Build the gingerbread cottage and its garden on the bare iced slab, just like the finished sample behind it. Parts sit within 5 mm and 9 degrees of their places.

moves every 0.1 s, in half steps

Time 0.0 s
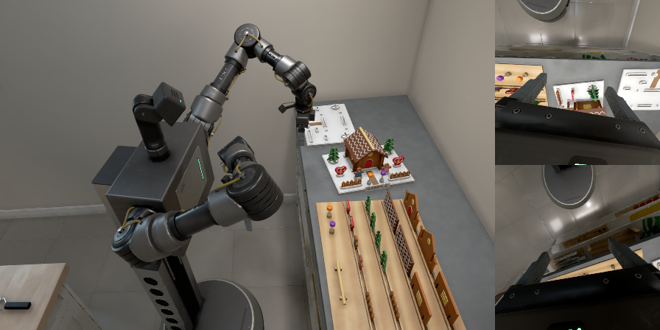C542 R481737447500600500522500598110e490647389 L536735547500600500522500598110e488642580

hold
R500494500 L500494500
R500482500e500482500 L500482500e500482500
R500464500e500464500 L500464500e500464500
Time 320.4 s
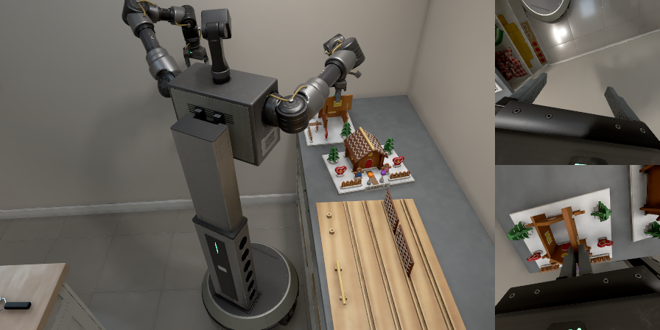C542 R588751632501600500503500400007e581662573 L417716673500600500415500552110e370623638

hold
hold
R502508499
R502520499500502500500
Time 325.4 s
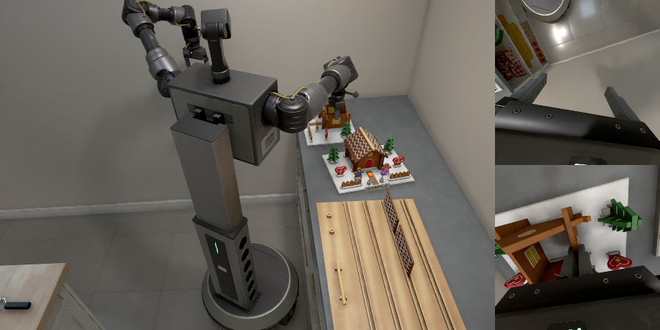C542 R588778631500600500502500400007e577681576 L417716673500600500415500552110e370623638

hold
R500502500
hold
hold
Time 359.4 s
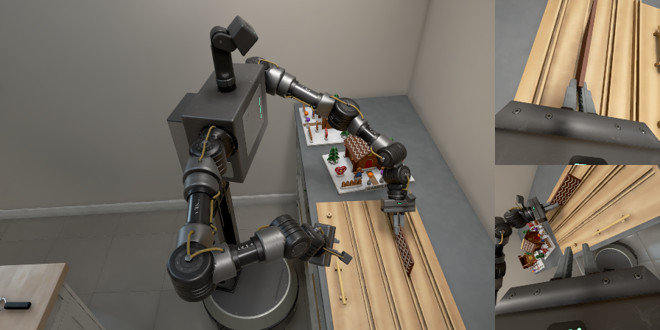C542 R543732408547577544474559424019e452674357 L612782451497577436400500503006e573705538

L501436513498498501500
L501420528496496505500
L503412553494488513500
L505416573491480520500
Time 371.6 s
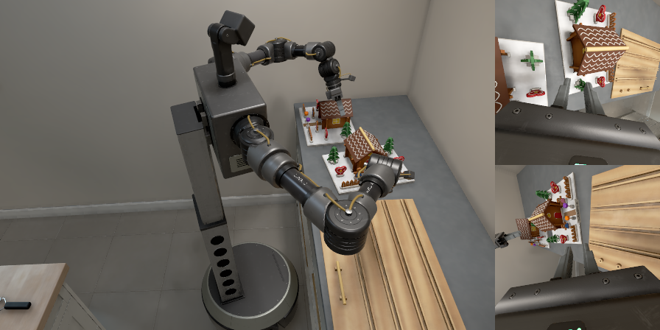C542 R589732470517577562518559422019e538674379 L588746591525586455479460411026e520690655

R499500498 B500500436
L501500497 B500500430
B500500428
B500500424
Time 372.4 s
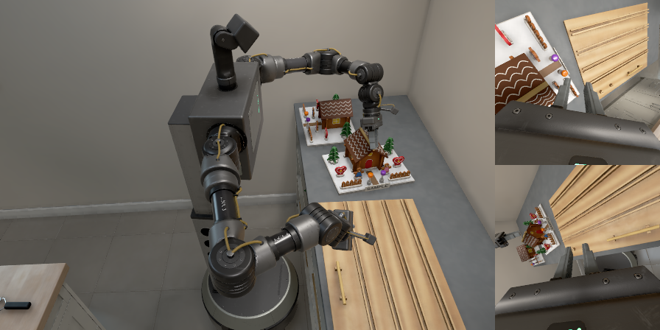C542 R555732418542577549482559422019e469674358 L606746527503586449443460429026e573690614

B500500416
B500500415
R498498501 B500500416
B500500419
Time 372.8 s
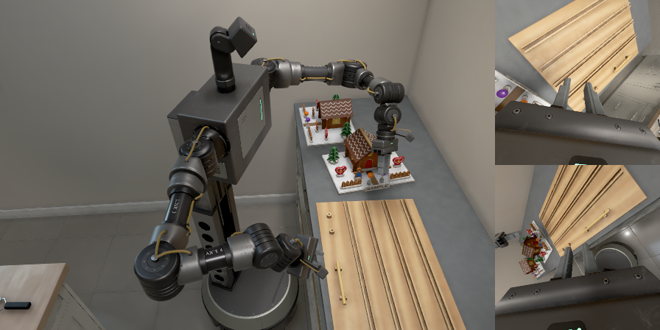C542 R526732396553577537464560428019e429674359 L603746489490586450427460445026e592690582

B500500423
B500500426
B500500430
R501500502 B500500436
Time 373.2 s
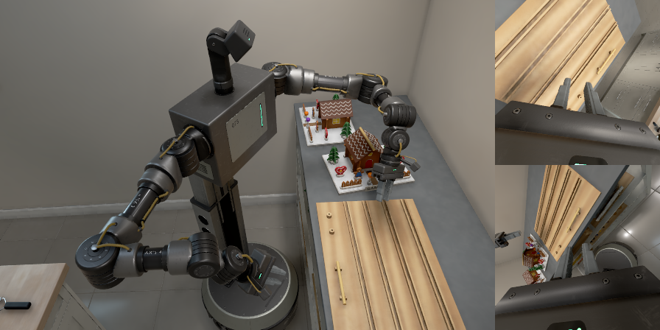C542 R497732384560577524449560438019e394674369 L593746458480586453417460462026e603690551

B500500442
B500500448
L502500503 B500500455
B500500462
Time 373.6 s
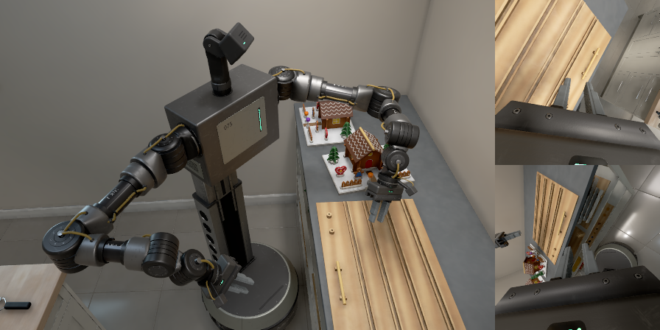C542 R476732379563577515440560447019e371674381 L582746437473586457412460476026e606690527

R504500502 B500500470
B500500477
L501500502 B500500486
R503498501 L502500503 B500500494
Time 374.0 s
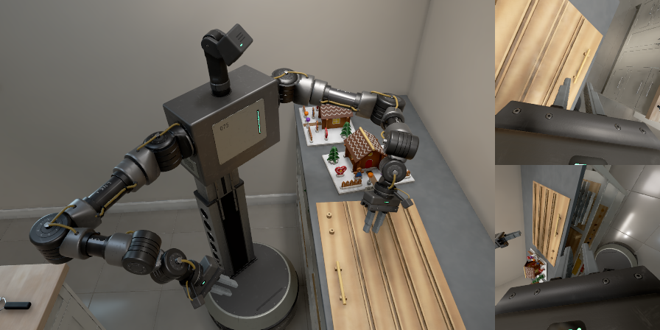C542 R466733378564577510436560451019e362674387 L575746429470586459410460482026e606690517

hold
hold
hold
hold
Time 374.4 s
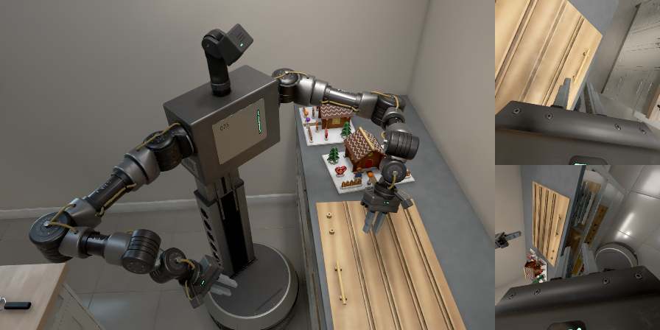C542 R466732378563577510436559451019e362674387 L576746429469586459410460482026e606690517

hold
L491512494503502498500
L481526486506504494500
L466548474513510487500
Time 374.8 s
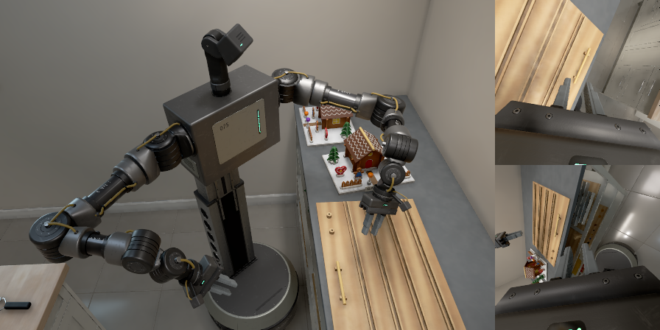C542 R466732378563577510436559451019e362674387 L574748427470587461409461483026e605691514

L454564466519516481500e460486405
L444576458526522474500e440466379
L441582457531524468500e415464357
L441584457532526465500e390476352
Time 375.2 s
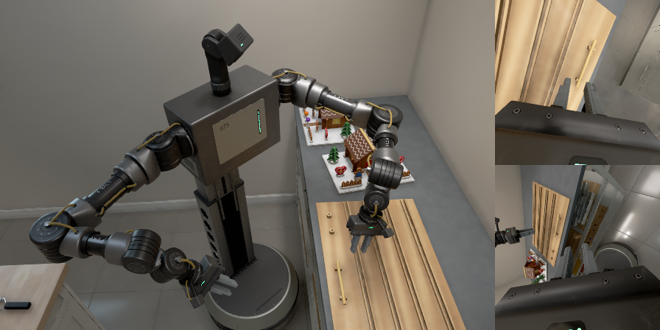C542 R466732378563577510436559451019e362674387 L564763420481596479403479490026e594686491

L442584459530524466500e369480361
L452580462525520472500e366494382
L460576468517514479500
L475564480510508489500
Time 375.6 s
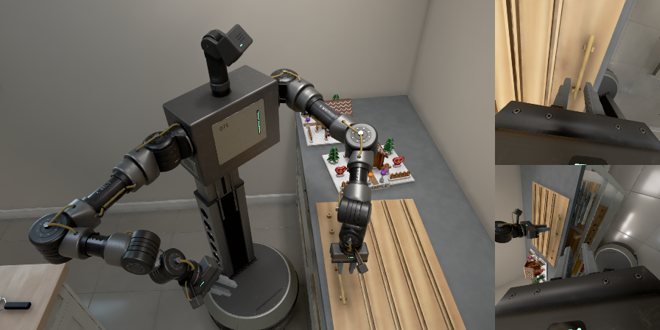C542 R466732378564577510436559451019e362674387 L555777413497600498400497502026e569686468

L488548493
L500528500
hold
hold
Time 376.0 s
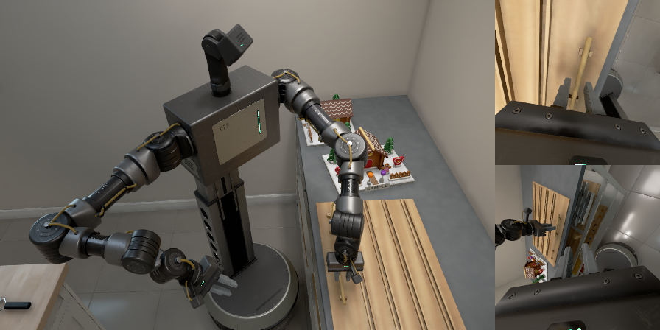C542 R466732378563577510436559451019e362674387 L553785411500600500400500504026e563690465

hold
R497500499 L497500499
hold
R501500502
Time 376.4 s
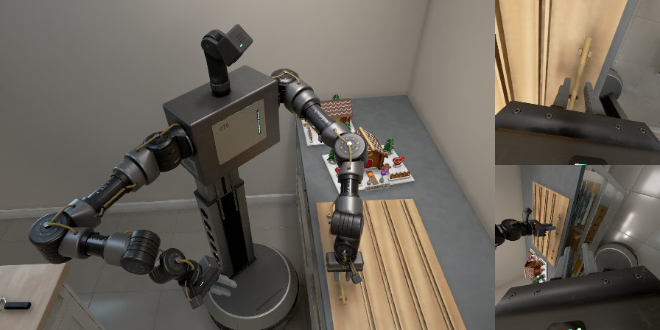C542 R466732378564577510436560451019e362674387 L552785411500600500400500504026e563690465

L502500503
hold
hold
hold
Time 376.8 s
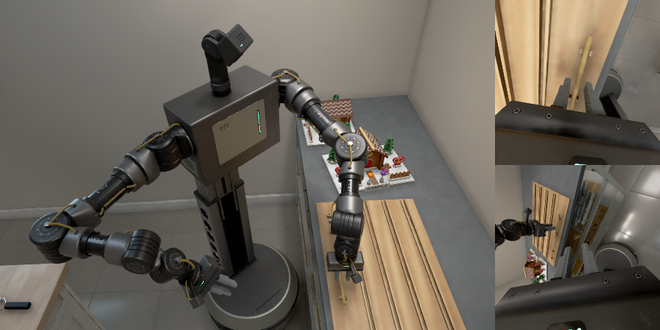C542 R466732378564577510436559451019e362674387 L553786411500600500400500504026e563690465

L497512499
L496526500500498500500
L497532502
L500528500
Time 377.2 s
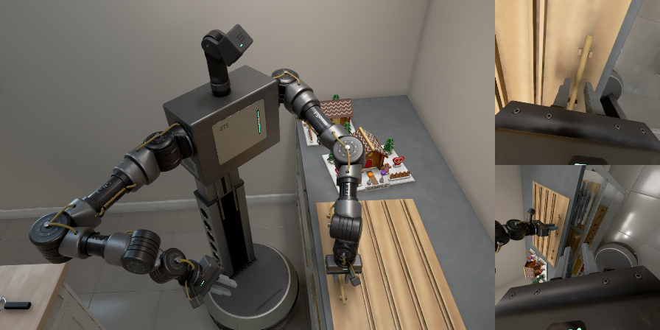C542 R466732378564577510436559451019e362674387 L552790411500600500400500503026e561693465

hold
L500506500
L500500500
L500500500500500500483
hold
